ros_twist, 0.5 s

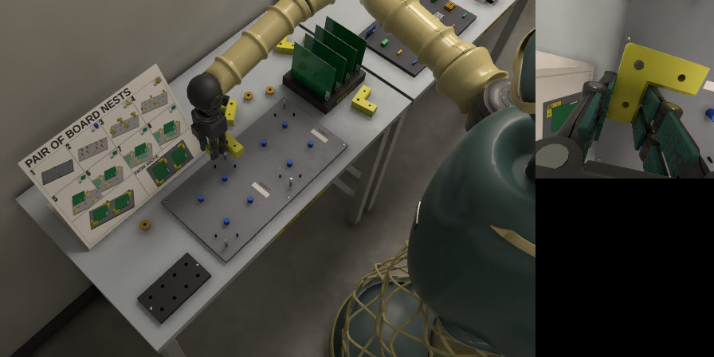R 733 -165 84, 1 0 -100, -86 51 -1, 30. Base. Camera 379 590 1317, 13 -49 -86, -97 -26 0

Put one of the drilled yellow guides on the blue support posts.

twist: {linear: {x: -0.003, y: 0.036, z: -0.008}, angular: {x: 0.00, y: 0.00, z: 0.07}}
gripper: {position: 0.021}
cmd_vel: {linear: {x: 0.000, y: 0.000}, angular: {z: 0.000}}
